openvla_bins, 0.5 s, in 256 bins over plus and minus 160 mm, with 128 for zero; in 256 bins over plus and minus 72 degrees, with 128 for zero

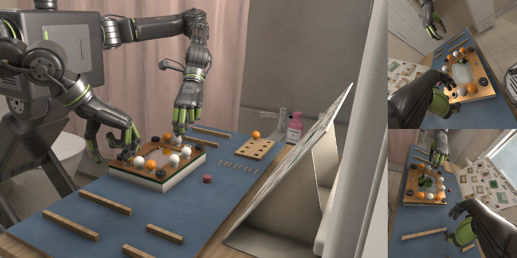R -168 55 668, -4 94 35, 91 -11 41, 37, tips 15 21 124, 24 73 125, 6 73 125, -10 40 66, -21 39 59. L -32 1 946, -2 94 34, 22 -33 92, 38, tips 15 -20 124, 25 -73 125, 6 -73 126, -10 -42 59, -22 -41 53. Base. Camera 423, 3 -94 -34

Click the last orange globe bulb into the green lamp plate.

128 128 128 128 128 128 99 128 128 128 128 128 128 128 128 128 128 128 128 128 128 128 207 115 168 128 118 125 112 128 128 128 128 128 128 128 128 128 128 129 132 128 129 131 128 128 128
